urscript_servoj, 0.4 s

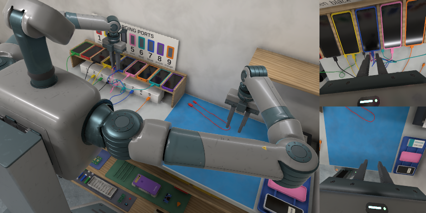R joints 97 77 -92 111 93 -94 35, 500 -489 1097, 0 0 -100, -1 -100 0, 40. L joints 90 36 -99 82 91 -81 45, 696 252 1007, 0 0 -100, 0 -100 0, 23. Torso joints 808. Base. Camera -280 -501 1839, 66 31 -68, 47 -88 6
servoj([1.6876, 1.3415, -1.6094, 1.9372, 1.6184, -1.6320, 0.6025]) # right
rq_move(176) # right
servoj([1.5763, 0.6343, -1.7318, 1.4312, 1.5948, -1.4103, 0.7905]) # left
rq_move(210) # left
set_torso([0.808])
set_base([0.000, 0.000, 0.0000])

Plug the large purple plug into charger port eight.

servoj([1.6853, 1.3419, -1.6076, 1.9374, 1.6177, -1.6317, 0.6022]) # right
servoj([1.6575, 0.7157, -1.7576, 1.7618, 1.6102, -1.4304, 0.8300]) # left
rq_move(200) # left
set_base([0.000, 0.000, -0.0002])
